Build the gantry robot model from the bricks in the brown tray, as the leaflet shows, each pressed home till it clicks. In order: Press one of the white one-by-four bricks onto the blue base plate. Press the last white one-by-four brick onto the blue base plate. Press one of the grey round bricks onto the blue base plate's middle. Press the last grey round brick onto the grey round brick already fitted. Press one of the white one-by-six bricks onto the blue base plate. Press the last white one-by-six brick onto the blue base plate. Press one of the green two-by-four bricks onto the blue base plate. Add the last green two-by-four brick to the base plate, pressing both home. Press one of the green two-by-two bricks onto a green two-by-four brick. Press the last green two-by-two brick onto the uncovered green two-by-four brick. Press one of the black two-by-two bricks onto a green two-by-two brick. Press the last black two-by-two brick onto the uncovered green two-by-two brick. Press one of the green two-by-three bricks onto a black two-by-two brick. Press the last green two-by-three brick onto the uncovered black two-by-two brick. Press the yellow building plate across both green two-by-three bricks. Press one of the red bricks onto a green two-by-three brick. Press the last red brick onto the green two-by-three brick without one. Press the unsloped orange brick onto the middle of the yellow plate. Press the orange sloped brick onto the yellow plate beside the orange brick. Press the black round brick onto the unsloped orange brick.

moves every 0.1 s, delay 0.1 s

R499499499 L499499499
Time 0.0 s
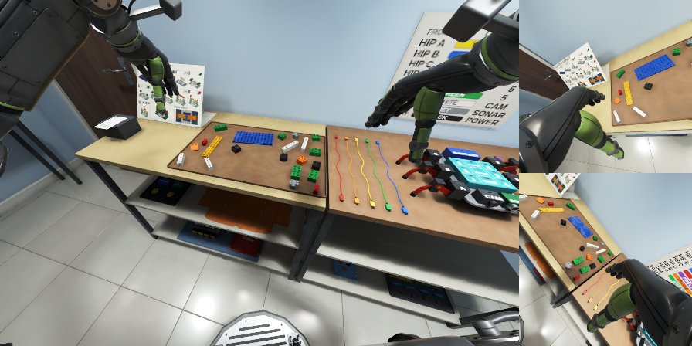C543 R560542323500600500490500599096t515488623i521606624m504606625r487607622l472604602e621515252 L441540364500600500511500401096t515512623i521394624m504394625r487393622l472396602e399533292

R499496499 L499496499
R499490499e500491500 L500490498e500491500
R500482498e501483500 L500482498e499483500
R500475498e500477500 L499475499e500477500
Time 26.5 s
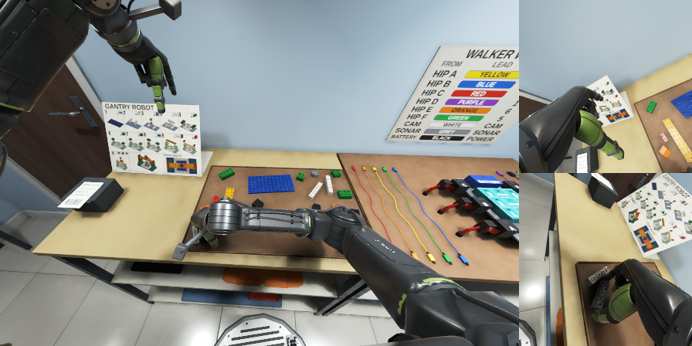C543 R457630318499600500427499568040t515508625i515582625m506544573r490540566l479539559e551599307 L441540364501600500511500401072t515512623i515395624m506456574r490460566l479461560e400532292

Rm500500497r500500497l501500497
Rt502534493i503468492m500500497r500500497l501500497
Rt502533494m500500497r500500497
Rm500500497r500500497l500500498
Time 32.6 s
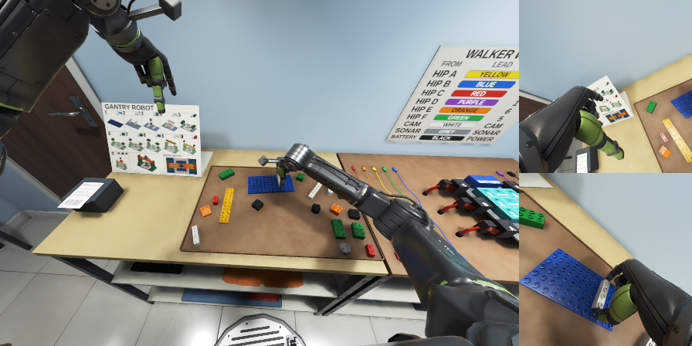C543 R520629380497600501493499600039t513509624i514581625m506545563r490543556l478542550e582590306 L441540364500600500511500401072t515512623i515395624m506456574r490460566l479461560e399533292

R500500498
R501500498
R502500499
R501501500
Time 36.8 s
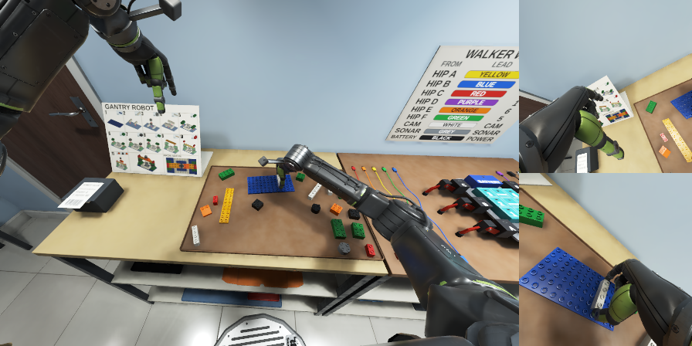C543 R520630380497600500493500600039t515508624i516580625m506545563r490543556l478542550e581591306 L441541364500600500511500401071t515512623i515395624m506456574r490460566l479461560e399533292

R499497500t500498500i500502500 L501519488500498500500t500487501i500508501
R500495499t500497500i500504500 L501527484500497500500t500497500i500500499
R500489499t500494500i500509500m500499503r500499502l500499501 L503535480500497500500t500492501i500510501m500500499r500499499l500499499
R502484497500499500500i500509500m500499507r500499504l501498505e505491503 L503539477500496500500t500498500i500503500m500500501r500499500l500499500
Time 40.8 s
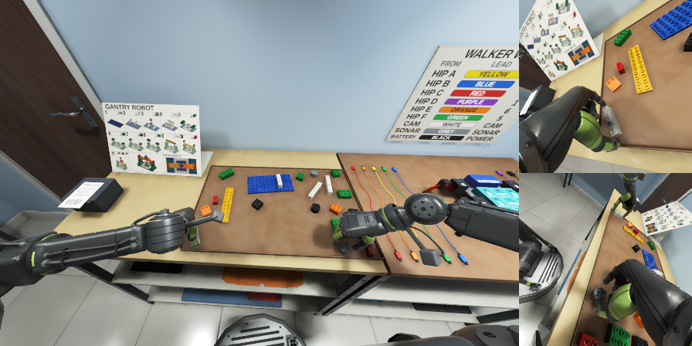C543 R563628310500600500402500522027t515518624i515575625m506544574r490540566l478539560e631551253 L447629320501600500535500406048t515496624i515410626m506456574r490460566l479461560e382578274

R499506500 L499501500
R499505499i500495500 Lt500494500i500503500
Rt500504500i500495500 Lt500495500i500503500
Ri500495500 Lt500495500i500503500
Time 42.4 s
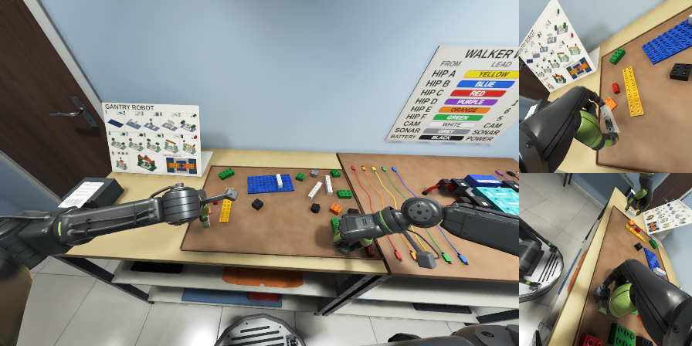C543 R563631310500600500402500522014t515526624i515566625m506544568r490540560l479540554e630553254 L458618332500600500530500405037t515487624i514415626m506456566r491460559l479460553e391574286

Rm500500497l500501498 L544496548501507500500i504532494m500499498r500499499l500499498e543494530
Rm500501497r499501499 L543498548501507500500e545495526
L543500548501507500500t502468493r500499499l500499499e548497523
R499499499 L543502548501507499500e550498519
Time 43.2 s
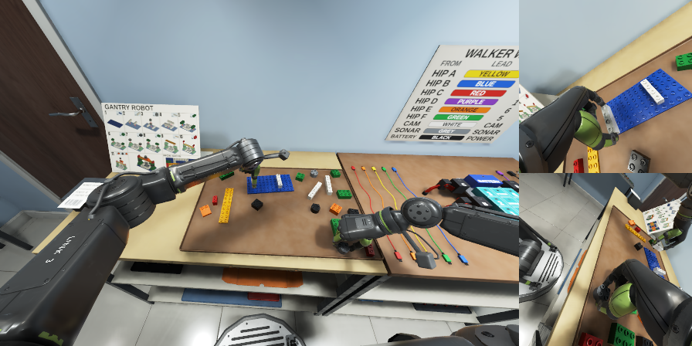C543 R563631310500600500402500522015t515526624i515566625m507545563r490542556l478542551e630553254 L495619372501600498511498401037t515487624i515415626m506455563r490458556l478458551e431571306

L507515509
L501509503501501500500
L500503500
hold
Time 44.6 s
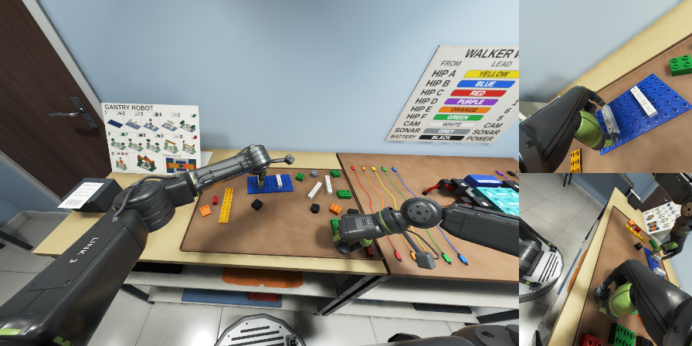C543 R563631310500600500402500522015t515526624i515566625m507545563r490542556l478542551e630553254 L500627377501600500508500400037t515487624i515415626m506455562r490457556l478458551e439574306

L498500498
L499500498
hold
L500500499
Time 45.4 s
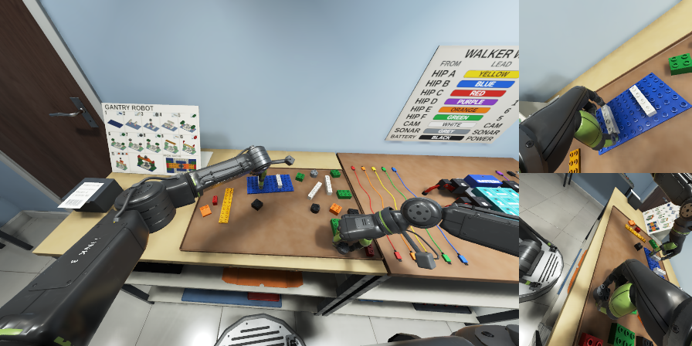C543 R563631310500600500402500522015t515526624i515566625m507545563r490542556l478542551e630553254 L500628377501600500508500400037t515487624i515415626m506455562r490457556l478458551e439575306

L498502499
L499503499
L499505499499500500500
L498507499
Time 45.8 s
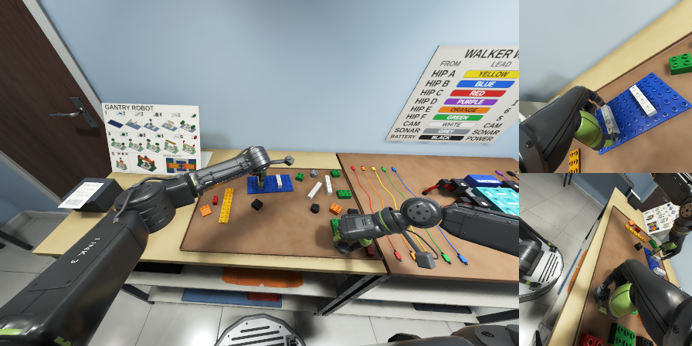C543 R563631310500600500402500522015t515526624i515566625m507545563r490542556l478542551e630553254 L500628378501600500508500400037t515487624i515415626m506455562r490457556l478458551e439575306

L498509499
L498509499499499500500
L498509499497499500500
hold
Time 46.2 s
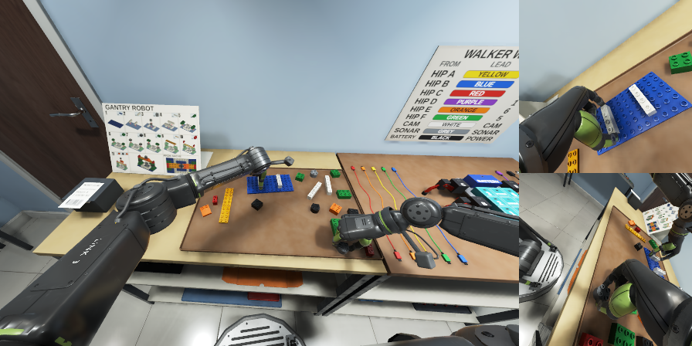C542 R563631310500600500402500522015t515526624i515566625m507545563r490542556l478542551e630553254 L500629378501600499508499400037t515488624i515416625m506455562r490457556l478458551e440575306

hold
L498506498500500500500
L498502498501500500500
L499501498501500500500
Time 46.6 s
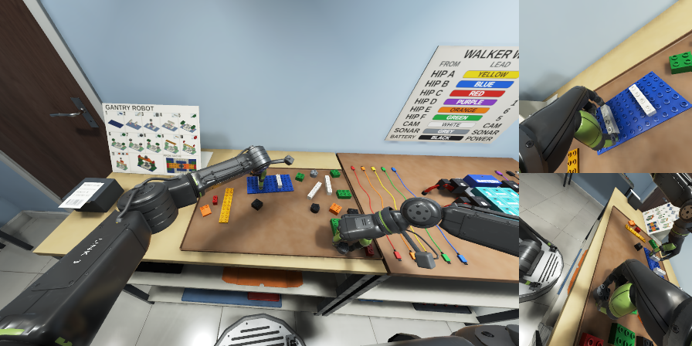C542 R563631310500600500402500522015t515526624i515566625m507545563r490542556l478542551e630553255 L500629378501600499508498400037t515487624i515416625m506455562r490457556l478458551e440575306

hold
hold
R497492501500502500500 L499500499t502475496i502524497
R494484506500504500500 L499499499t501492499i501508500
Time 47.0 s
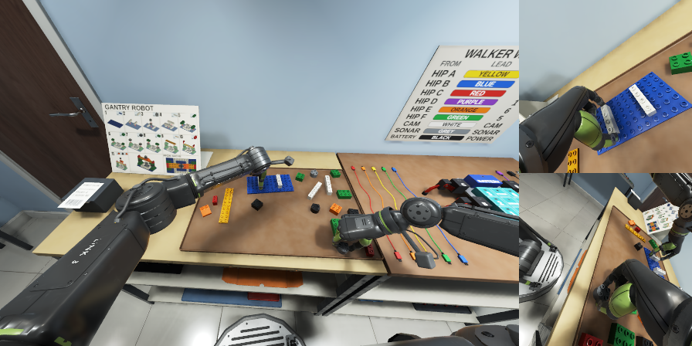C543 R563631310500600500402500522015t515526624i515566625m507545563r490542556l478542551e630553254 L500629377501600500508499400037t515487624i515416625m506455562r490457556l478458551e439575306

R487478515500508499500 L499498499t500501500i500499500
R480476523500512499500 L499496500t500503500i500497500
R474480531500517500500 L499489500t500505500i500496500
R469485537501521500500 L497482498t500505500m500501503r500501502l500501501
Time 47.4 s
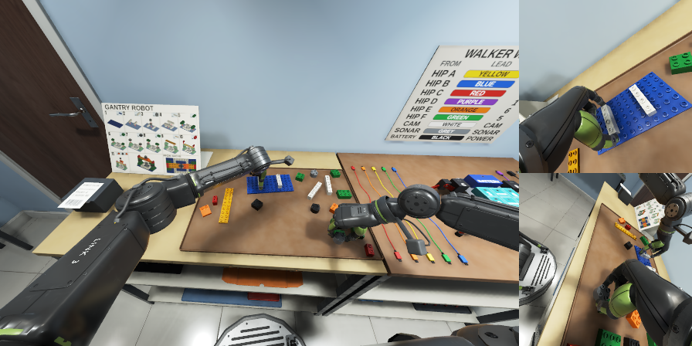C543 R558623316501600500406501533015t515526624i515566625m507545563r490542556l478542551e629556257 L500628377501600499508499400041t515490624i515413625m506455562r490457556l478458551e439575306

R466490542501523500500e483537540 L484475492t500511500i500491500m500501505e480487502
R464493544500524500500 L469470485t500520499i500485499m500502507r500502506l501502505
R463495545500525500500 L455469479i500486498m500501507r500501504
R463497544501525500500 L449470476m500500506l500501503
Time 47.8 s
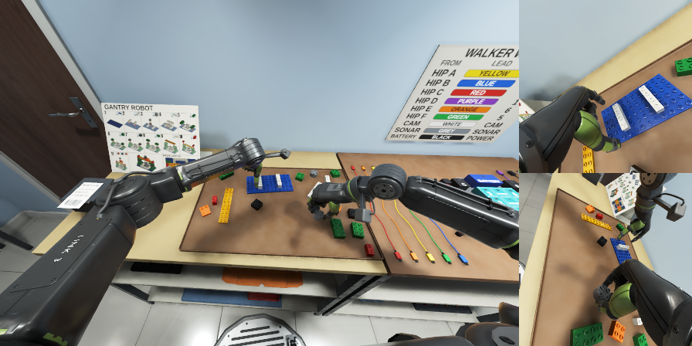C543 R544619334500600500421500562015t515526624i515566625m507545563r490542556l478542551e622571273 L493619374501600500508500400058t515502625i515402626m506457567r490458558l478460553e430570306

R464498544501525499500 L447471475m500499504r500500502l500500502e448487485
R464499544501525499500 L447471474e449484481
R464500545501524500500 L447471474m500500501r500500502
R464502544501524500500 L449472475m500500501r500500502l500500502
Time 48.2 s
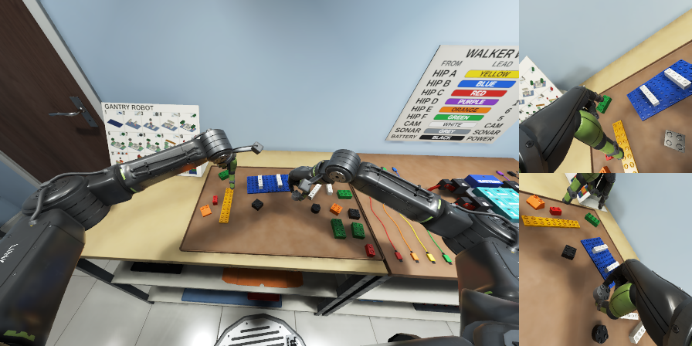C543 R529618353500600500449500586015t515526624i515566625m507545563r490542556l478542551e605583292 L472606364501600500508500400071t515512623i515397625m506456573r490459562l478461557e407565299

R466503542501523500500 L455475479
R469506539501522500500 L463480483r500500502
R475511532501518500500 L477488488500500501500l501500501
R481515523501513499500 L489494493r500501501
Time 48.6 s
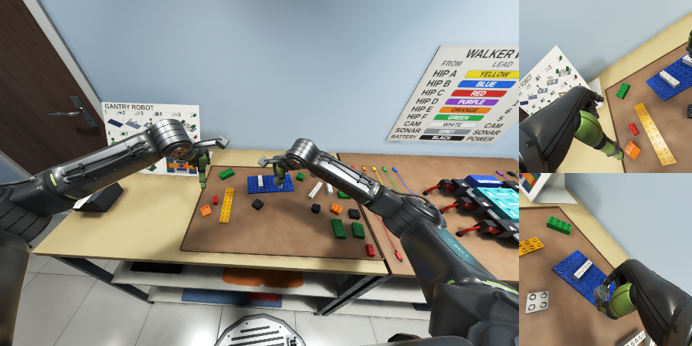C543 R515619372499600500481499598015t515526624i515566625m507545563r490542556l478542551e583588306 L453596356501600500508500400071t515513623i515397625m506456574r490459564l478461558e391561288

R491516513501507499500 L495496496r500501501
R498515504500503500500 L496497497
R501509500
R500502499501500500500
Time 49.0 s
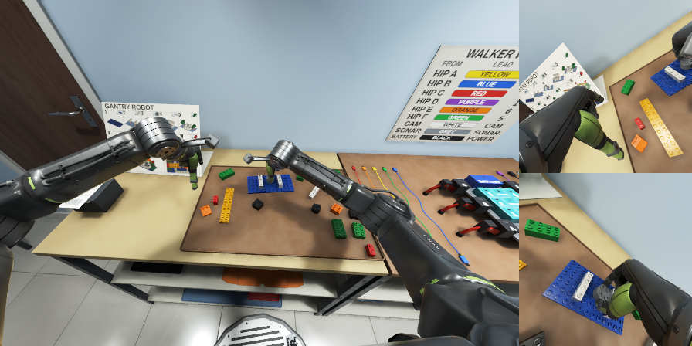C543 R510626379499600501494499600015t515526624i515566625m507545563r490542556l478542551e574590309 L449595354501600500508500400071t515513623i515397625m506456574r490460566l479461559e388561286

L500499499
R501500499
hold
hold
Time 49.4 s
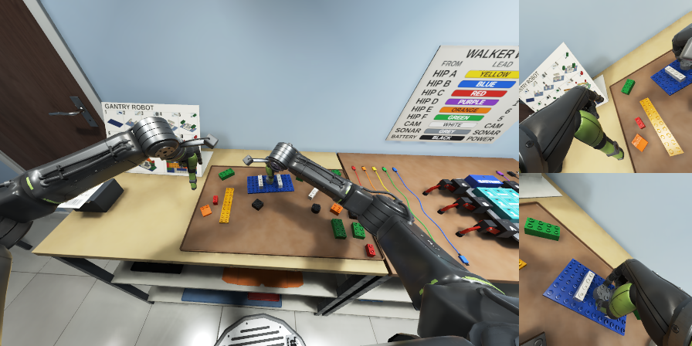C543 R509627379499600501494499600015t515526624i515566625m507545563r490542556l478542551e574590309 L449595354501600500508500400071t515513623i515397625m506456574r490460566l479461559e388561286

R501499499 L501498499
R502499499 L502498498
hold
L501499499
hold
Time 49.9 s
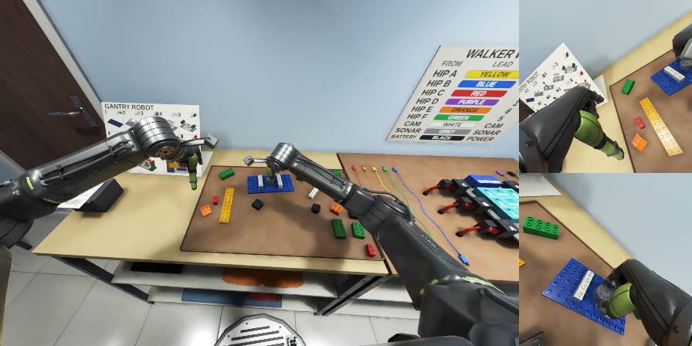C543 R510627379499600501494499600015t515526624i515566625m507545563r490542556l478542551e574590309 L449595354500600500508500400071t515513623i515397625m506456574r490460566l479461559e388561286

hold
R500502500499501500500
R500504500499502501500
R500503500
R500502500500501500500
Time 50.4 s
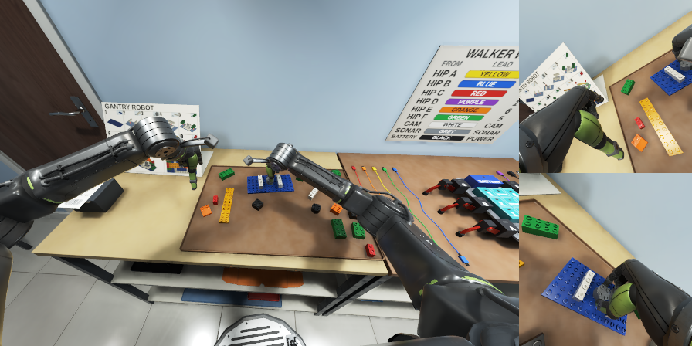C543 R510628379499600500495500600015t515526624i515566625m507545563r490542556l478542551e573591309 L449595354500600500508500400071t515513623i515397625m506456574r490460566l479461559e388561286

hold
R500500499
hold
R500500498
R501500498
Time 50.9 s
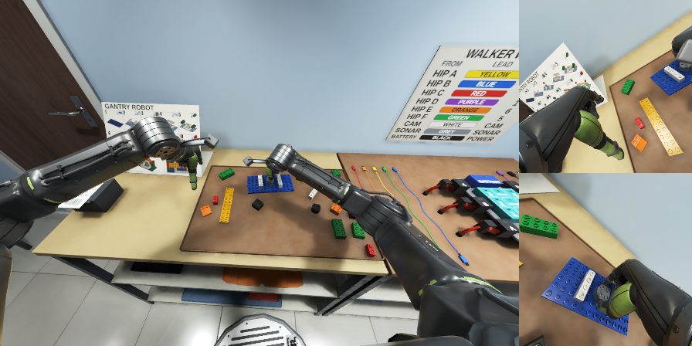C543 R510629379499600500496500600015t515526624i515566625m507545563r490542556l478542551e573591309 L449595354500600500508500400071t515513623i515397625m506456574r490460566l479461559e388561286

hold
R502500499
R501501500
hold
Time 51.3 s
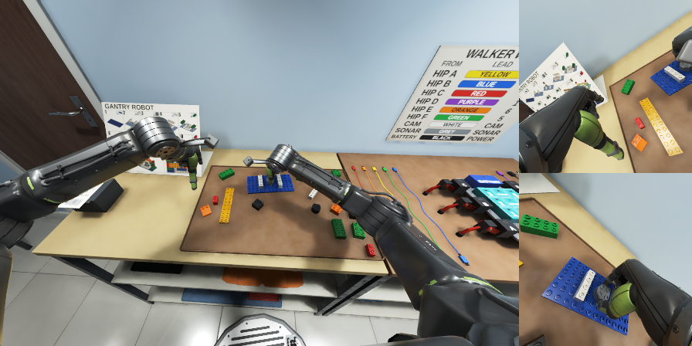C543 R510629379499600500496500600015t515526624i515566625m507545563r490542556l478542551e573591309 L449595354501600500508500400071t515513623i515397625m506456574r490460566l479461559e388561286

R500502499
R501504499
R501506499
R501508499
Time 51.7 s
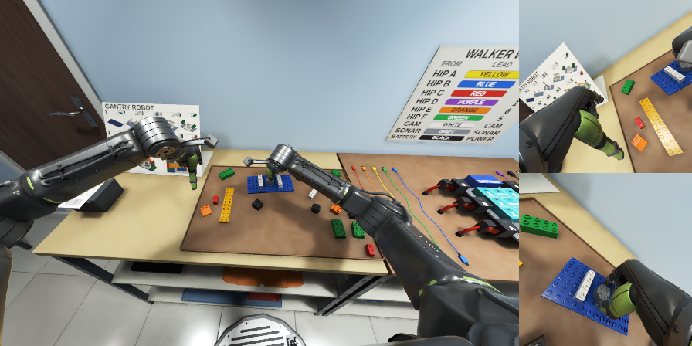C543 R510629379499600501496499600015t515526624i515566625m507545563r490542556l478542551e573591309 L449595354500600500508500400071t515513623i515397625m506456574r490460566l479461559e388561286

R501510499
R501509499
R502509499
hold
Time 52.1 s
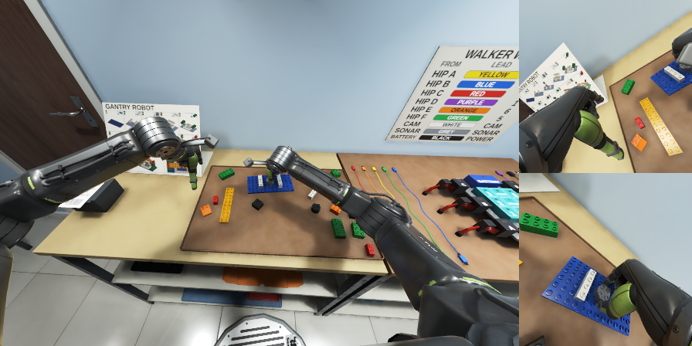C543 R510630380499600501496499600015t515526624i515566625m507545563r490542556l478542551e573592309 L449595354501600500508500400071t515513623i515397625m506456574r490460566l479461559e388561287

R503508499
R502504499
R501501499
R500500499
hold
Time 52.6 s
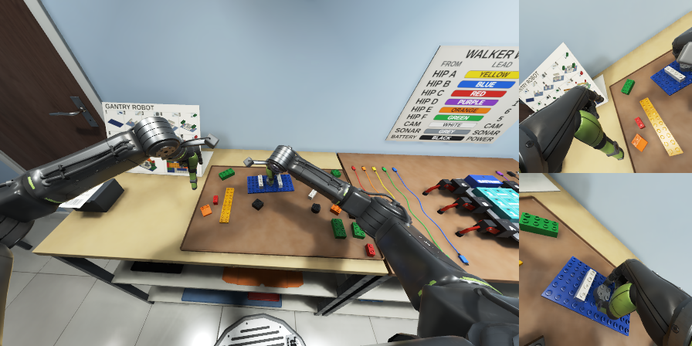C543 R510630380499600500496500600015t515526624i515566625m507545563r490542556l478542551e573592309 L449595354501600500508500400071t515513623i515397625m506456574r490460566l479461559e389561286

hold
R500500499t502517496i503484496r500501500e501497501
R500499499t501506499i501495499
R500498500t500499500i500501500r500499500
R500496499t500497500i500503500r500499500
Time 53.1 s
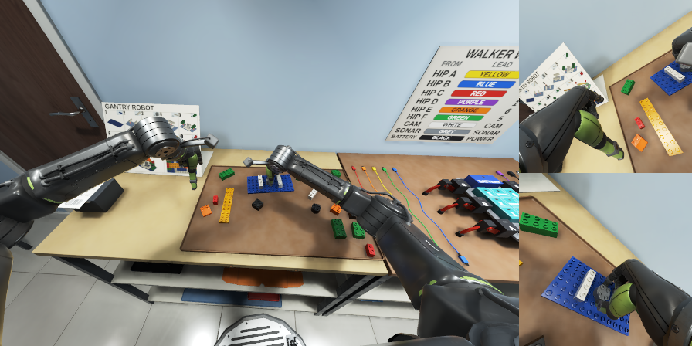C543 R510630379499600500496500600016t515525624i515567625m507545563r490543556l478542551e573591309 L449595354500600500508500400071t515513623i515397625m506456574r490460566l479461559e388561286

R500491499t500495500i500505500
R503485500500499500500t500495500i500506500m500499505r500499504l500498504
R512479502500495500500t500497500m500498507l500499503
R524477505501489500500t500497500i500504500m500499509r500499507l501498506
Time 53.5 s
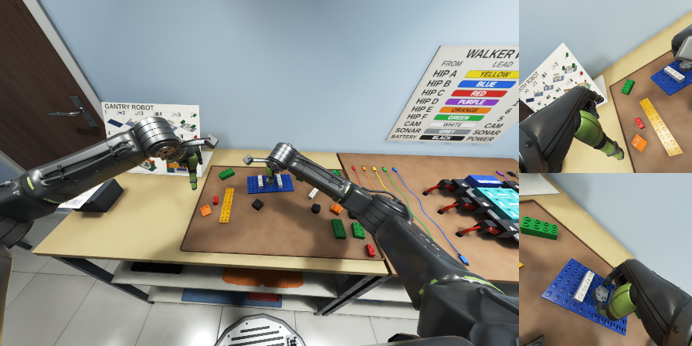C543 R510627379499600500495500600023t515520624i515572625m507544564r490541557l478541551e573590309 L449595354500600500508500400071t515513623i515397625m506456574r490460566l479461559e388561286

R540483510501481500500l501500503
R552492513500476501500t500499500m500501504r500500504l500500503
R558497514500474501500r500500502l500500502
R558499514500473500500r500500502
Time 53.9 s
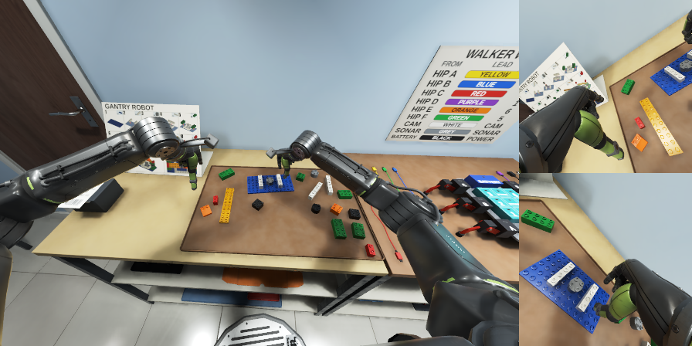C543 R525620384499600500471500596027t515518624i515576625m507543573r490540564l478540557e586585306 L449595354501600500508500400071t515513623i515397625m506456574r490460566l479461559e388561286

R555499514501474500500
R552498514501475501500m500500501l500500501
R544500512501478500500
R535503509501483500500
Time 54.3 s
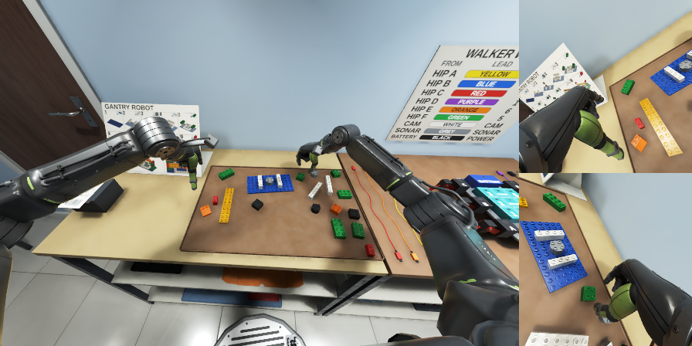C543 R549621390499600500437500578027t515518624i515576625m507544574r490540566l478540558e594581303 L449595354500600500508500400071t515513623i515397625m506456574r490460566l479461559e388561286

R522506505501489500500l501499501
R511507502500494499500
R503505499500497499500
hold
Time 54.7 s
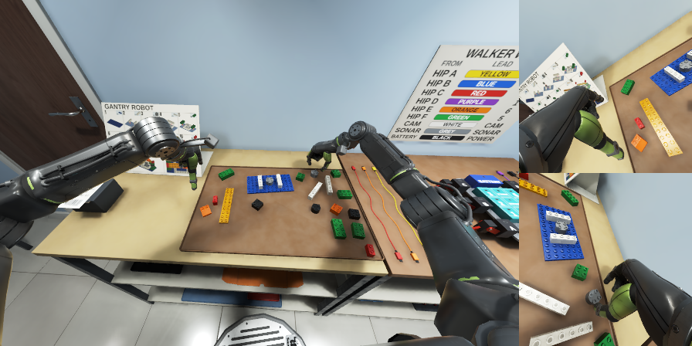C543 R560624393499600500424499565027t515518624i515576625m507544574r490540566l479539560e592579305 L449595354500600500508500400071t515513623i515397625m506456574r490460566l479461559e388561286

hold
R500499499
hold
hold
R499498498500502500500
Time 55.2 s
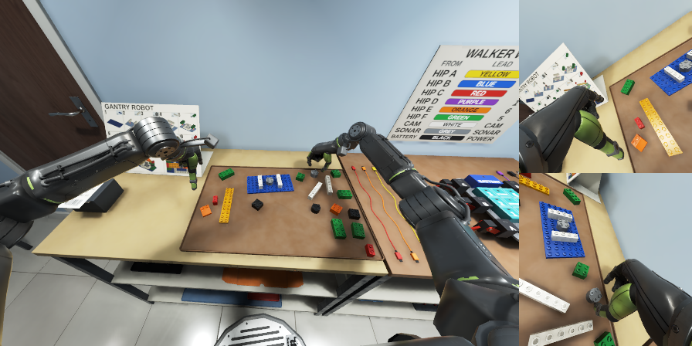C543 R561624393499600500424500565027t515518624i515576625m507544574r490540566l479539560e592579305 L449595354500600500508500400071t515513623i515397625m506456574r490460566l479461559e388561286

R499498497500503499500
R499500497499503499500
R499502498499503499500
hold
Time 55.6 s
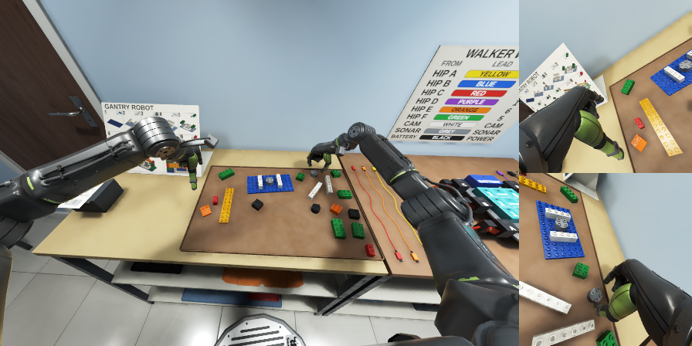C543 R560625392500600499426501568027t515518624i515576625m507544574r490540566l479539560e593579305 L449595354500600500508500400071t515513623i515397625m506456574r490460566l479461559e388561286

hold
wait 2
R499498498
R498498498
R498498499
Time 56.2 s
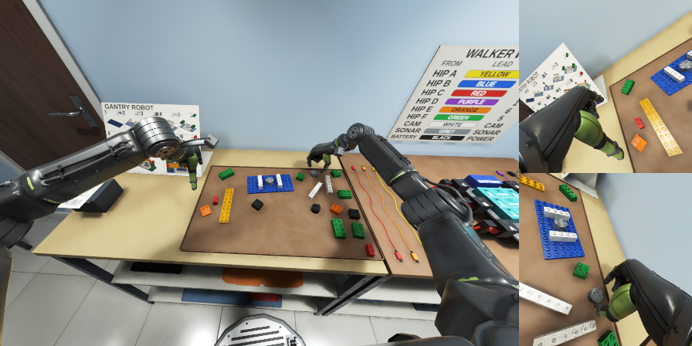C543 R560625392501600499427501568027t515518624i515576625m507544574r490540566l479539560e593580305 L449595354500600500508500400071t515513623i515397625m506456574r490460566l479461559e388561286

hold
hold
hold
R500504499
R500509499
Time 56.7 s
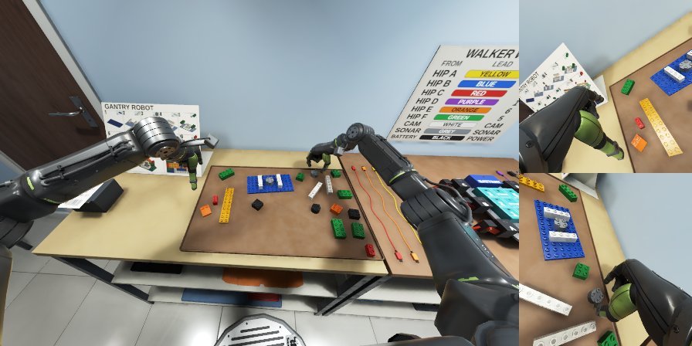C543 R560625392501600499427501568027t515518624i515576625m507544574r490540566l479539560e593580305 L449595354500600500508500400071t515513623i515397625m506456574r490460566l479461559e388561286

R499512498
R499511499501500501500t500505500i500495500
R500509499
R500506499i500495500
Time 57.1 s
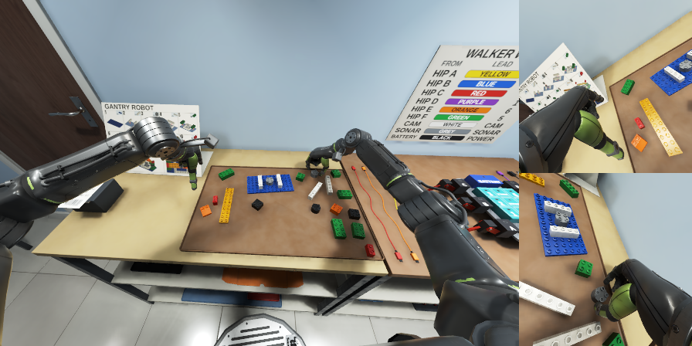C543 R560630392500600499427500568024t515520624i515573625m507544574r490540566l479539560e592582304 L449595354500600500508500400071t515513623i515397625m506456574r490460566l479461559e388561286

R500502499t500503500i500495500
Rt500503500i500495500
Rt500503500i500495500
Rt500501500i500499500
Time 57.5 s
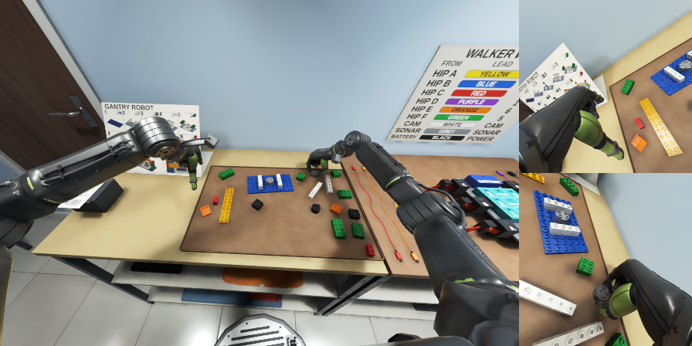C543 R560632392500600499427500568017t515524624i515568626m507544574r490540566l479539560e592583304 L449595354500600500508500400071t515513623i515397625m506456574r490460566l479461559e388561286

Rt501507499i501492498m500500499r500500499l500500499
Rt501516496i502484495m500500497r500500497l500500497
R499498498t502523493i503478492l501500497
R497493497i503479493m500500497r500500497e502495501
R493486496500501500500i504479493m500500497r500500497l501501497
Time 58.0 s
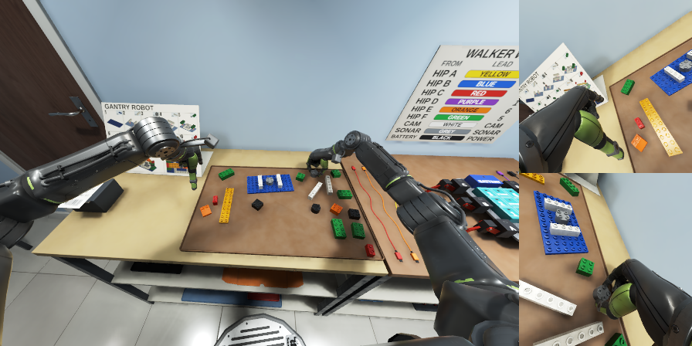C543 R560632392500600499427500568015t515525624i515566625m507544572r490540563l479539557e592583304 L449595354500600500508500400071t515513623i515397625m506456574r490460566l479461559e388561286

R484476495500503500500m500500497
R474472492500503500500m500500497r500500497l500500498
R461475488500505500500i502478493m500500497r500500497l500500498
R451483485499506500500
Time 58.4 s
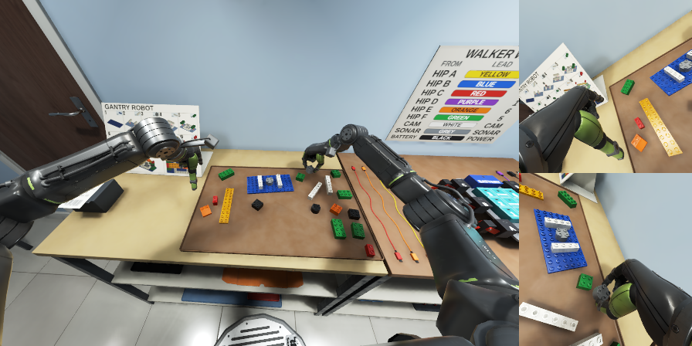C543 R552622390500600500430500571014t515526624i516566625m507544568r490540560l479539554e594580304 L449595354500600500508500400071t515513623i515397625m506456574r490460566l479461559e388561286

R445491484499507500500m500500497r500501498l500501498
R445495485500507500500
R445498485500507501500m500500497r499501498
R449500486500507501500
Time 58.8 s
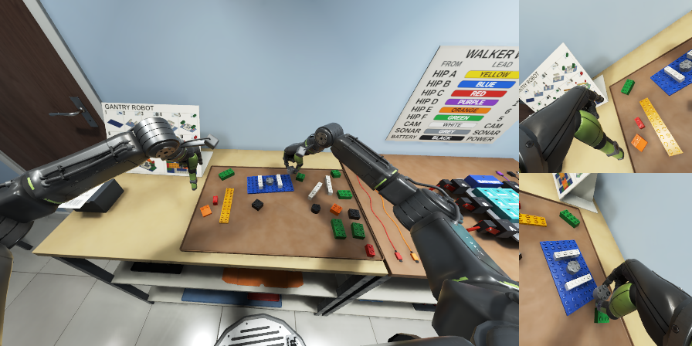C543 R528619384500600500437500578014t515526624i515566625m507544565r491541558l479540552e590581306 L449595354500600500508500400071t515513623i515397625m506456574r490460566l479461559e388561286

R457502488500506501500m500501498r499501499l500501499
R466503490500505500500e483503507
R479506493
R489507496r500502499
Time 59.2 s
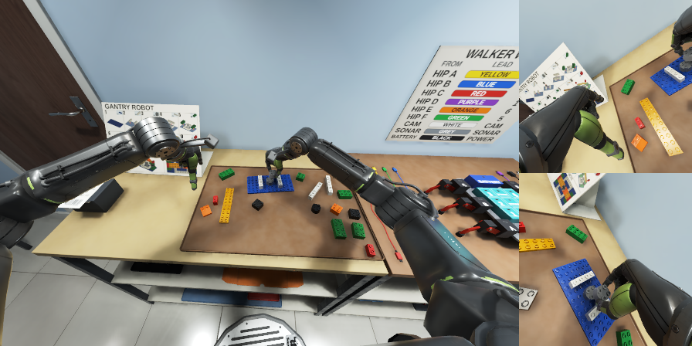C543 R511620380499600500444500583015t515526624i515566625m507545563r490542556l478541551e582583309 L449595354500600500508500400071t515513623i515397625m506456574r490460566l479461559e388560286

R496505498
hold
R501499499501501501500
hold
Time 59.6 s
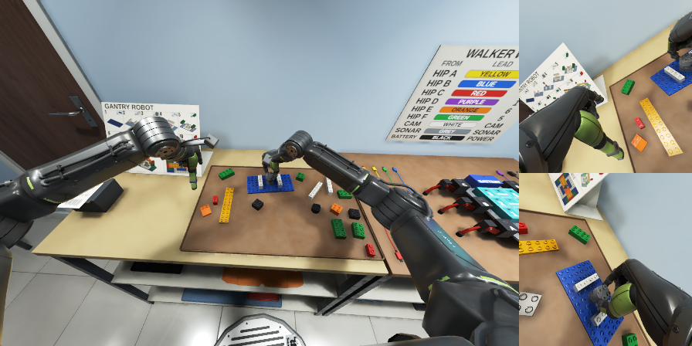C543 R509622379499600500444500583015t515526624i515566625m507545562r490543556l478541551e580584309 L449595354500600500508500400071t515513623i515397625m506456574r490460566l479461559e388561286

R501499499500500500500
hold
hold
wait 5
R501502499
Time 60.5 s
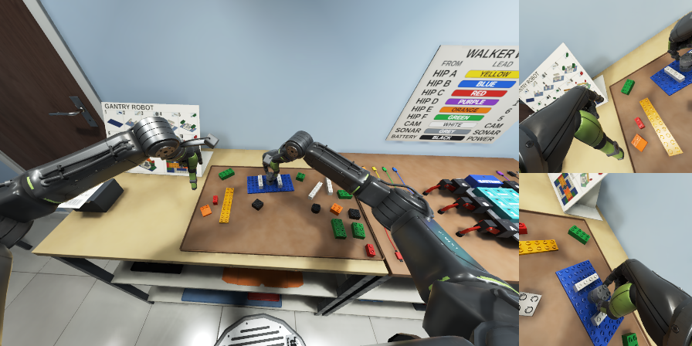C543 R509622379499600500444499583015t515526624i515566625m507545562r490543556l478541551e580585309 L449595354500600500508500400071t515513623i515397625m506456574r490460566l479461559e388561286

R501505500500501500500
R501505500
R500502499
R500500499
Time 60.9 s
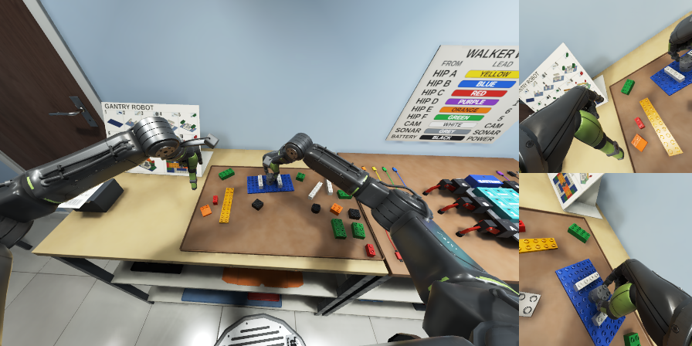C543 R510624379499600500445499584015t515526624i515566625m507545562r490543556l478541551e580585309 L449595354500600500508500400071t515513623i515397625m506456574r490460566l479461559e388561286

R499500499
R500500498
hold
hold
